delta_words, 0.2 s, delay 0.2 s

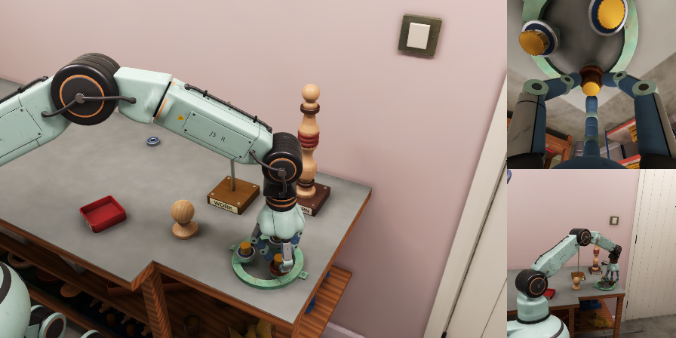R 43 714 691, 0 100 -1, 95 0 -30, 32, tips 0 -24 146, 21 12 146, -21 12 146. Base. Camera 1496, -1 57 82, 100 2 0

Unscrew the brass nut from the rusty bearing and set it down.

R up 1 cw 52 open 1t500500500i500500500m500500500 B500500500
